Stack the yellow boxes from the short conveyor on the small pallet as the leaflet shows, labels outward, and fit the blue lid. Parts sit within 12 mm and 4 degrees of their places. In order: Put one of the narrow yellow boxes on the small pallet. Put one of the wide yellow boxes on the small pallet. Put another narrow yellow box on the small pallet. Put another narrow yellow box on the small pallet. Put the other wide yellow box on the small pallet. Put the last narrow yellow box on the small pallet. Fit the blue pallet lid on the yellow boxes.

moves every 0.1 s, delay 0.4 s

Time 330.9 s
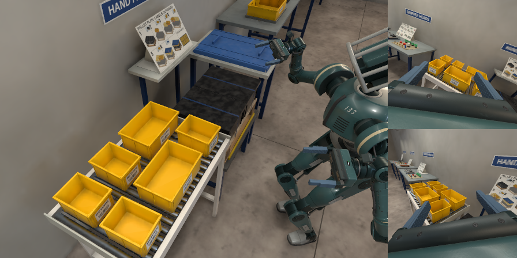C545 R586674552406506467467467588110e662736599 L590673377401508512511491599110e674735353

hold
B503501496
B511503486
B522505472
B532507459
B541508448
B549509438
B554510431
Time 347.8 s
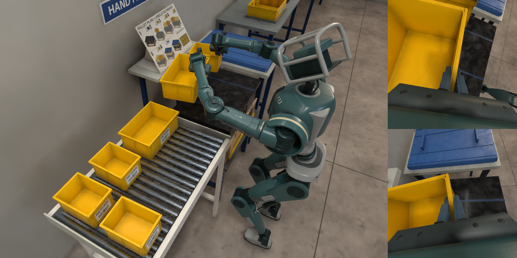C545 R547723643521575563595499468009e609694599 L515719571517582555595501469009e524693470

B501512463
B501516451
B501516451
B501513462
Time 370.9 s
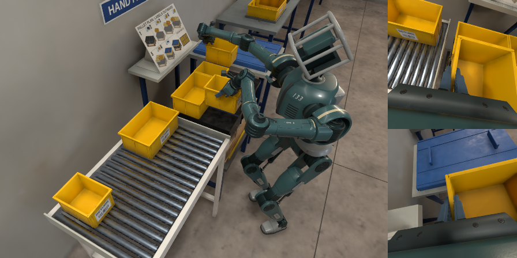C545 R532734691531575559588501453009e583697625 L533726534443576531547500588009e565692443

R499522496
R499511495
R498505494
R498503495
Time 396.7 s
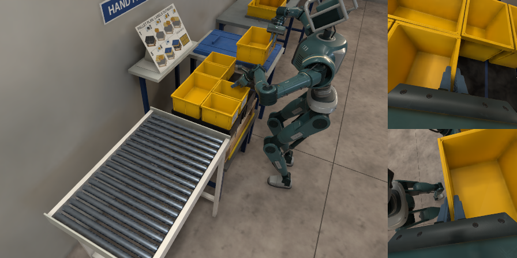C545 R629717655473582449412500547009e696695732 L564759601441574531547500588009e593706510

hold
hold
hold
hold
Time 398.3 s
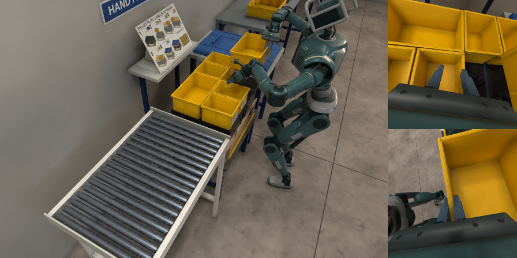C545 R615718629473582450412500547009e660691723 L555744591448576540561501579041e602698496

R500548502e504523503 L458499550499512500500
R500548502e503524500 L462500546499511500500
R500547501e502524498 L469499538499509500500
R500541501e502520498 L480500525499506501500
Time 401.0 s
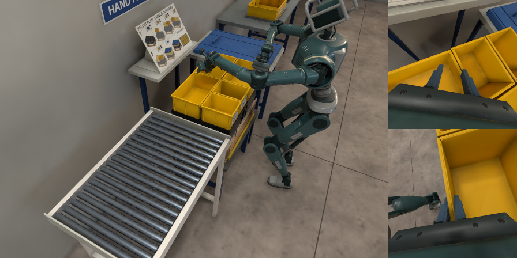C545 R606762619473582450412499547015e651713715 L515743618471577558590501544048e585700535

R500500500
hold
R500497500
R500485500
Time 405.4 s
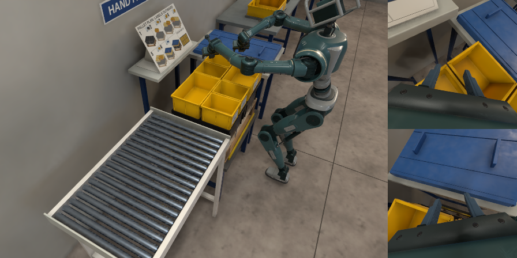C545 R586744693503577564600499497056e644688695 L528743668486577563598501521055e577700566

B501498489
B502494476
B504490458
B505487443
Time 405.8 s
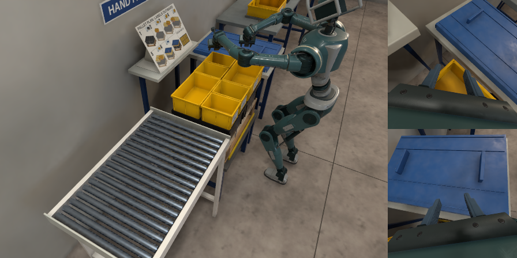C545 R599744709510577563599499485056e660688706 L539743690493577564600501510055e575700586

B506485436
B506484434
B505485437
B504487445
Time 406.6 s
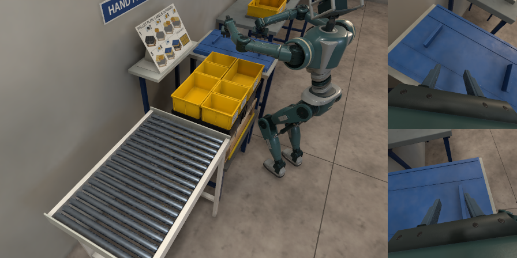C545 R636744741528577557591499458056e690688721 L573743741512577563598501481055e578700628

R501517499 B500500500
R503534500501501501500
R504541501
R502539501501500501500
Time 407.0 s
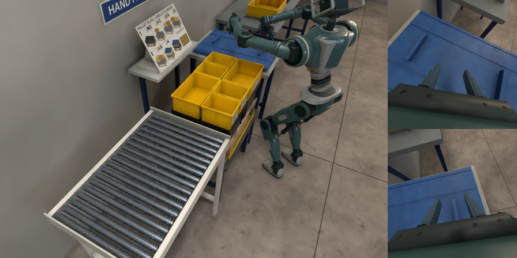C545 R645744747531577555588499452056e702688724 L582743750516577562597501475055e581700641

R501537500501500500500
R501534500501500500500
R501526499
R500516499
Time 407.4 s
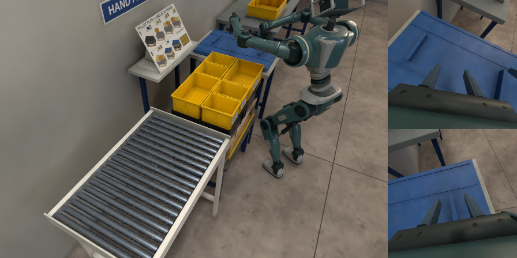C545 R646757747531577556587500451056e701694724 L582743751516577562597501475055e581700641

R500507500
hold
R500500500
hold
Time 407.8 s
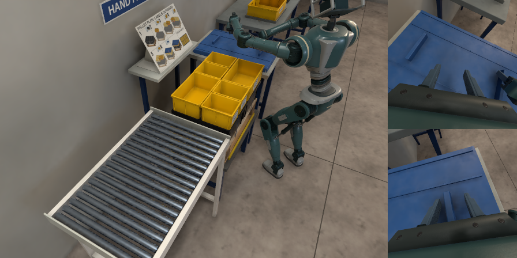C545 R647771747532576557587500451056e700703723 L582743751516577562597501475055e581700641

R500500500500500500460
R500500500500500500460
R500500500500500500460
R500500500500500500460
R500500500500500500465
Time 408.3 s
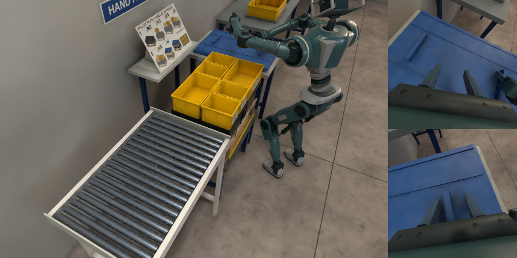C545 R647772747531576557587501451056e699704722 L582743751516577562597501475055e581700641

hold
hold
hold
R504500499 L500501500
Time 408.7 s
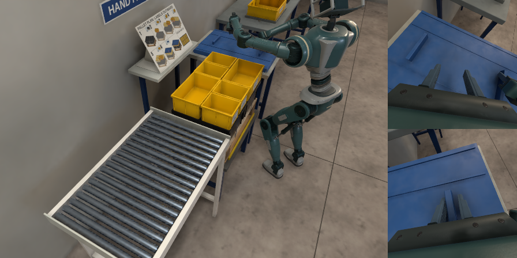C545 R646772747531576557587501451022e699704722 L582743751516577562597501475055e581700641

R517500497500498500500 L501508500
R532500495500495500500 L501515499
R539500494499493500500 L501519499
R539499493499493500500 L501519499
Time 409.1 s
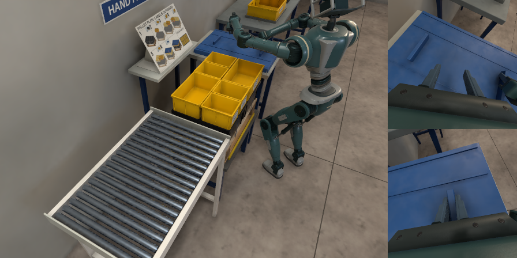C545 R646772747530576557588501452016e700704723 L582743751516577562597501475055e581700641

R537499493500492499500 L501519499
R536499494500492499500 L501518498499499499500
R536499494500492500500 L501518499
R535499493500491500500 L501519499
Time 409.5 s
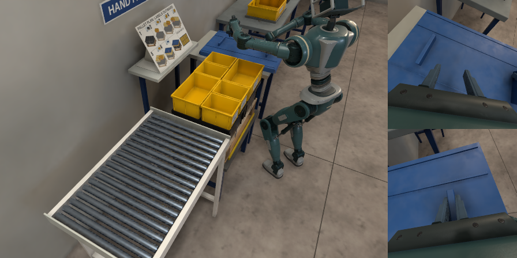C545 R659772745527576559590501457016e710701729 L582749750516577562597501475055e581702641

R531498494500492500500e528489506 L500519498
R525498495499494500500 L500519499
R514498497500496500500 L501525499
L501529500
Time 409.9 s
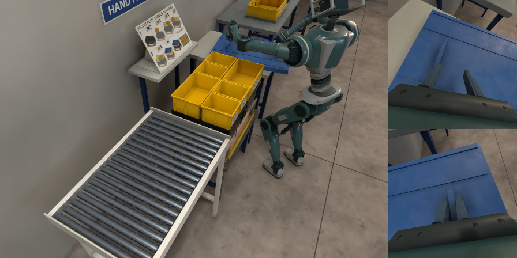C545 R675772743521576561594501466016e724698734 L583758750516577562597499476055e582706641

L500525500
L500516500
L500508500
L500503499
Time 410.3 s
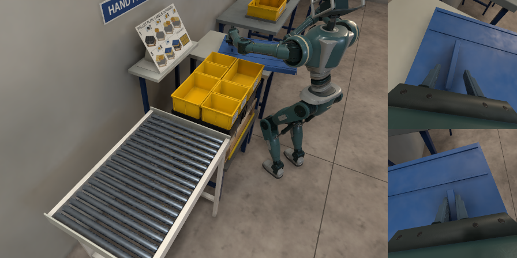C545 R684772741517576562596501472016e734695736 L583768749516577562597499475055e583711642

hold
hold
L500500499500500500460
L500500500500500500460
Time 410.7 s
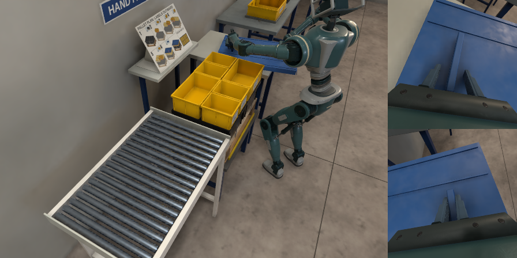C545 R684772741517576562596501472016e734695736 L583774750516577562597500475055e584715643

L500500500500500499460
L501500500500500499460
L501500500500500500467
hold
hold
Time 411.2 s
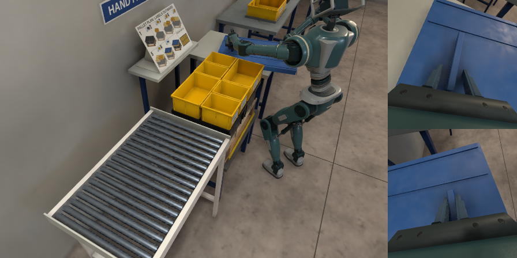C545 R684772741517576562596501473016e734695736 L583774749516577562597500476042e584715642

hold
R500492499 L500494500
R501481500500498500500 L501483499500497500500
R504468504500497500500 L504468498500496500500
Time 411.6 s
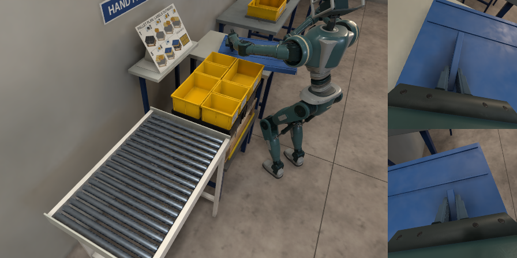C545 R684772741517576562596501473016e734695736 L583774749517577562597500475016e584715642

R509455509501495501500 L510454497501494501500
R517449518501492501500 L519449496501491500500
R525449528501490501500e559471492 L528448495501488500500
R530451533501488501500e567477486 L535450493501486500500
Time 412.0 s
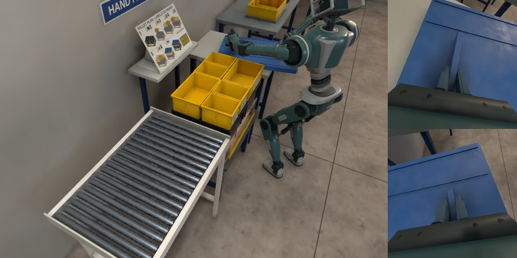C545 R684769741517576562596500474016e735693736 L583772749517577561597499474016e583714641

R531453533501486501500e569487480 L538452488502485500500
R526461526502484502500e562496477 L538460474502484500500
R521474513502482502500 L538474454501481500500
R514485502501482501500 L534486444501481500500
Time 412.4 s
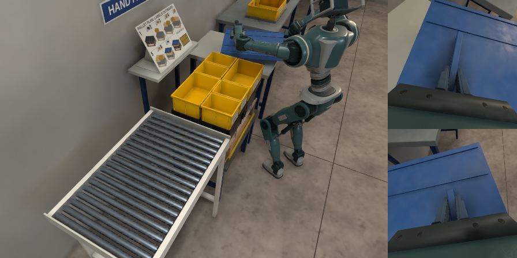C545 R692749750511577563599499484016e754682735 L590753746511577563599499485016e579702637

R508492496501485501500 L528493448501484500500e495489484
R503496495501489502500 L519496463500488500500
L510497483
hold
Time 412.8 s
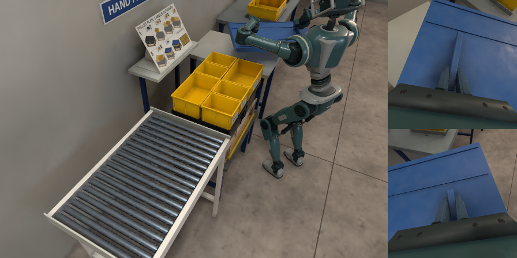C545 R704735761495576565600500507016e781680726 L606738735495576564600499508016e576690631

L500497500
hold
B499501502
B498506511
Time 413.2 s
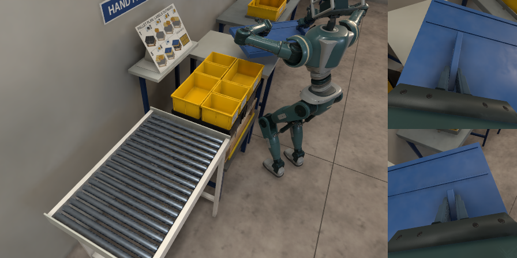C545 R707733760485575564597499523016e790684721 L615737718485576563597499524016e574688626

B495513525
B492520539
R497495497 B489525550
B487529557
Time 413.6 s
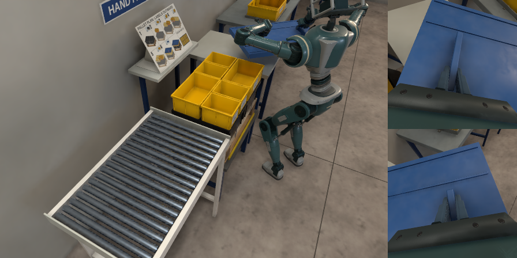C545 R707734760485575564597499523016e790684721 L614737718485576563597499524016e574687626

B486532561
B486532563
B487531562
B488528557
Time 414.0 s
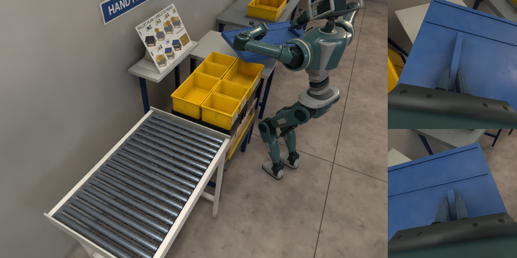C545 R687734753478576562594499534016e773684723 L599737701478576561594499535016e569687605

B490524547
B492519537
B495512524
B497505511
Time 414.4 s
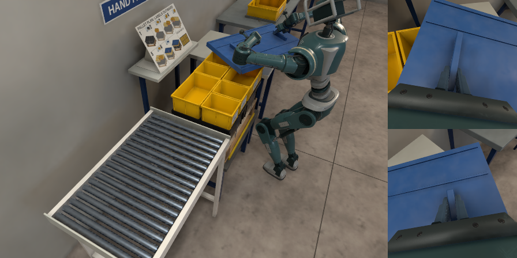C545 R653733735467575557586499551016e744683722 L577737667467576556586499552016e566688567

B500504508
B501509516
L499497500 B501516529
B501523540
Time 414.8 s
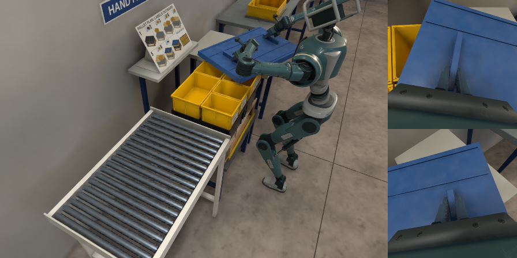C545 R635733720461575553580499561016e727683718 L567737644461576552579499561016e568688544

B501528549
B500531555
B500533560
B500533560
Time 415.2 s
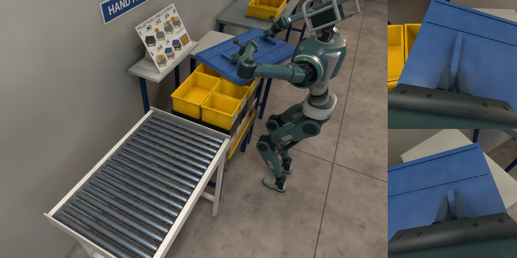C545 R626734715458575550576499565016e718684717 L563737636458576550576499565016e568687535

B500532557
B500529551
B501524544
B501519534
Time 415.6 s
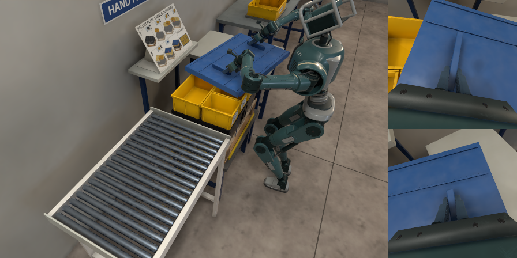C545 R599733692450575543565499576016e690684709 L549737604451576542564499577016e571687506

B501512522
B500505509
hold
hold
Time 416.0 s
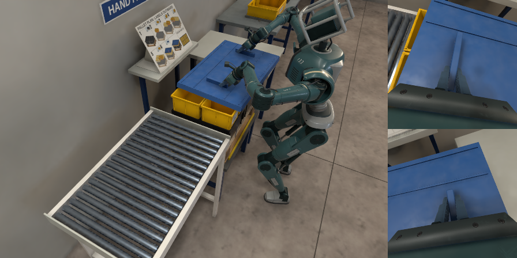C545 R577733666444575535552499585016e663683697 L542737571445576534551499586016e579687477

hold
hold
R484503501499499500500 L485503501499499500500
R468510504 L471507503
